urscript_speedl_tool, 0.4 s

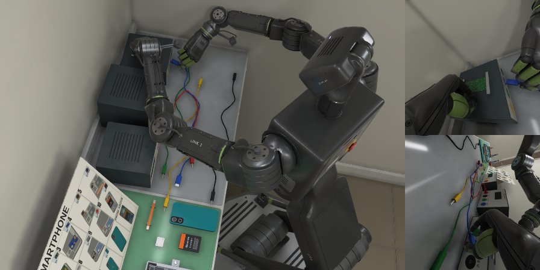R 31 1304 1166, -62 77 11, -20 -3 -98, 14, tips 15 26 124, 16 68 125, 6 43 73, -10 41 66, -21 39 59. L -98 1251 1115, -1 100 8, 30 8 -95, 0, tips 13 -45 121, 17 -53 124, 7 -45 63, -10 -43 56, -22 -42 51. Base. Camera 1345, 7 84 54, 100 -8 0

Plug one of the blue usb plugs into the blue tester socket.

speedl(in_tool([0.004, 0.013, 0.007, 0.00, 0.00, 0.00]), a=5) # right
rq_move(238) # right
set_thumb([0.000, 0.014, -0.001]) # right
set_index([0.000, -0.013, -0.001]) # right
set_middle([0.000, 0.002, 0.001]) # right
set_ring([0.000, 0.000, 0.000]) # right
set_little([0.000, 0.003, 0.000]) # right
speedl(in_tool([0.000, 0.000, 0.000, 0.00, 0.00, 0.00]), a=5) # left
rq_move(255) # left
set_thumb([0.000, -0.002, 0.000]) # left
set_index([0.000, 0.000, 0.000]) # left
set_middle([0.000, 0.000, 0.000]) # left
set_ring([0.000, 0.000, 0.000]) # left
set_little([0.000, 0.000, 0.000]) # left
set_base([0.000, 0.000, 0.000])
